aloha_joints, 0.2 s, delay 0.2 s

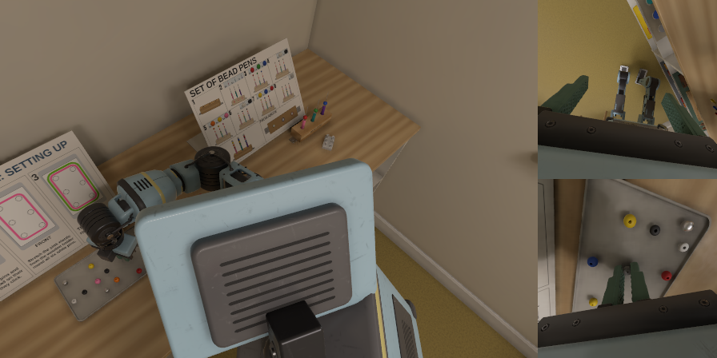R joints 105 43 -69 94 -103 99 -29, 560 -256 803, 0 0 -100, -97 23 -1, 11. L joints 152 38 -78 124 125 -100 92, 340 135 1044, 0 0 -100, 0 -100 0, 110. Torso joints 308. Base. Camera 217 66 1741, -4 -55 -83, -100 -5 8
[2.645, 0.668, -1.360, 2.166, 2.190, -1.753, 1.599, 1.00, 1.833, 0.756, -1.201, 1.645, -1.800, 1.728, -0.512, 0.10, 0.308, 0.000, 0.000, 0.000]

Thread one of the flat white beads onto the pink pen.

[2.646, 0.667, -1.360, 2.165, 2.190, -1.753, 1.600, 1.00, 1.877, 0.897, -1.133, 1.793, -1.700, 1.818, -0.498, 0.00, 0.308, 0.000, 0.000, 0.000]
